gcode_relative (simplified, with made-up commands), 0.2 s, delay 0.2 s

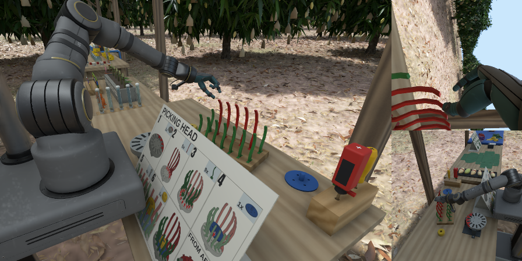R 583 228 217, 43 -51 -74, 90 28 33, 17, tips 13 19 105, 13 59 106, 5 37 62. Base. Camera 101 -457 479, 44 77 -46, 87 -49 0

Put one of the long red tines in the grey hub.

G91 G1 X0.0 Y0.0 Z0.0 A0.0 B0.0 C0.0 S13.2
M100 (thumb) 0.8 1.0 -0.4
M100 (index) -0.5 0.8 -0.4
M100 (middle) 0.0 0.8 0.0
